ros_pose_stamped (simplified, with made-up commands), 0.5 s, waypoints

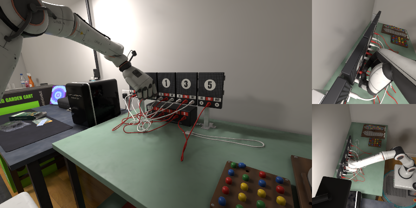R 742 129 899, 39 19 -90, 1 -98 -20, 0, tips 25 55 155, 26 80 156, 9 64 89, -14 61 80, -31 59 73. Base. Camera 131 -386 1097, 77 58 -28, 59 -81 -6
pose: {position: {x: 0.7421, y: 0.1287, z: 0.8995}, orientation: {x: -0.975, y: 0.015, z: -0.197, w: 0.098}}
gripper: {position: 0.0000}
thumb: {thumb_x: 0.0252, thumb_y: 0.0547, thumb_z: 0.1547}
index: {index_x: 0.0258, index_y: 0.0802, index_z: 0.1564}
middle: {middle_x: 0.0093, middle_y: 0.0637, middle_z: 0.0894}
ring: {ring_x: -0.0145, ring_y: 0.0613, ring_z: 0.0800}
little: {little_x: -0.0311, little_y: 0.0592, little_z: 0.0727}
base: {forward: 0.0000, left: 0.0000, turn_left: 0.000}

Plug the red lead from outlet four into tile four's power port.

pose: {position: {x: 0.7510, y: 0.1302, z: 0.9015}, orientation: {x: -0.975, y: 0.015, z: -0.198, w: 0.098}}
thumb: {thumb_x: 0.0303, thumb_y: 0.0827, thumb_z: 0.1376}
index: {index_x: 0.0318, index_y: 0.0542, index_z: 0.1394}
middle: {middle_x: 0.0093, middle_y: 0.0638, middle_z: 0.0889}
ring: {ring_x: -0.0150, ring_y: 0.0616, ring_z: 0.0795}
little: {little_x: -0.0302, little_y: 0.0589, little_z: 0.0729}
base: {forward: -0.0002, left: 0.0000, turn_left: 0.000}
